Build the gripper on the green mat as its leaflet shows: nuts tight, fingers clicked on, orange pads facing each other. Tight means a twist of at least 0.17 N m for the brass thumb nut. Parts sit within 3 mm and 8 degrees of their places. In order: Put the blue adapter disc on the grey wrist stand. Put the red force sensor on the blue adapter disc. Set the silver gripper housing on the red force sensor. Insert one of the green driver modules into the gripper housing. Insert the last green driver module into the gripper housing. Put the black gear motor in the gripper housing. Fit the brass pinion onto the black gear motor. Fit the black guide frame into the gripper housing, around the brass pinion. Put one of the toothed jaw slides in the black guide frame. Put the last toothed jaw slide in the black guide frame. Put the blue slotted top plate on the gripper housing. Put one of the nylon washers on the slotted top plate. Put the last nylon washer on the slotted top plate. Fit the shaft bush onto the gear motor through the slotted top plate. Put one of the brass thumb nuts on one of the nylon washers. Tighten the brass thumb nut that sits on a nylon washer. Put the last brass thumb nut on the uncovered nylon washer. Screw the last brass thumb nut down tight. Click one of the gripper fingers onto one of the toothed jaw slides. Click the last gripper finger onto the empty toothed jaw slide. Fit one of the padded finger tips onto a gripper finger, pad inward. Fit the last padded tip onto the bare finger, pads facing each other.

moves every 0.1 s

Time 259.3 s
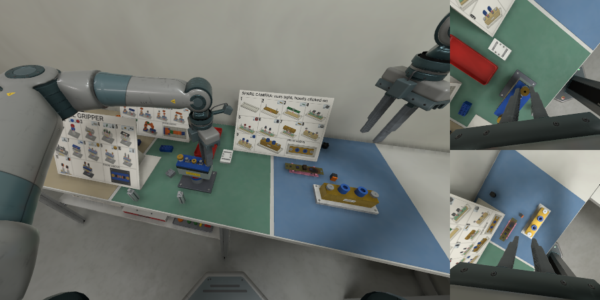C546 R609580343500600500522500403035e656543280 L483617350500600500553500415024e399542336 E500546

hold
hold
L499499499501500500515
L499499499501500500507
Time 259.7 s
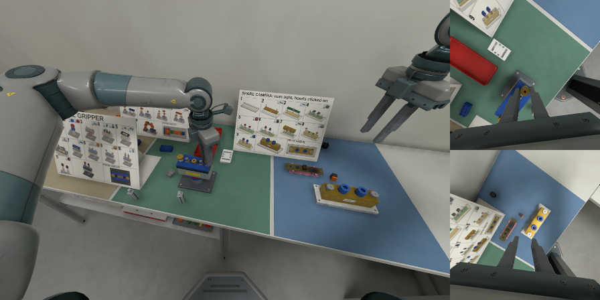C546 R609580343500600500522500403035e656543280 L483617350500600500552500415040e399542336 E500546

L499499499500499500500
L499499499500481500500
L499500499500458500500
L499500499500439500500e501496500
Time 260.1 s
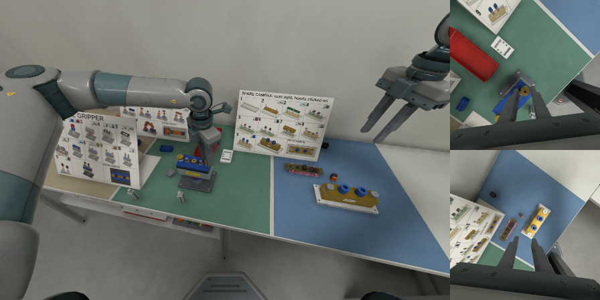C546 R609580343500600500522500403035e656543280 L483617350500600500566500425031e399542336 E500546

L499499499500429500500
L499499499500426500500
L499499499500424499500
L499499499500424499500e501497500
